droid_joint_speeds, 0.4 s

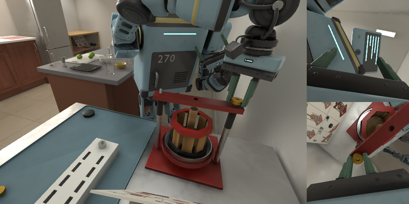R joints 126 6 -114 61 122 -85 114, 550 -46 1150, 0 0 -100, -91 -41 0, 29. L joints -1 12 -10 140 -32 62 -136, 193 113 1234, -18 -58 79, 58 59 56, 110. Torso joints 500. Base. Camera 803 -381 1337, -81 30 -50, 33 94 3

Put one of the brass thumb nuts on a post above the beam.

[0.07, -0.04, -0.17, 0.00, 0.16, 0.09, 1.39, 0.65, 0.00, 0.00, 0.00, 0.00, 0.00, 0.00, 0.00, 0.00, 0.001, 0.000, 0.000, 0.000]
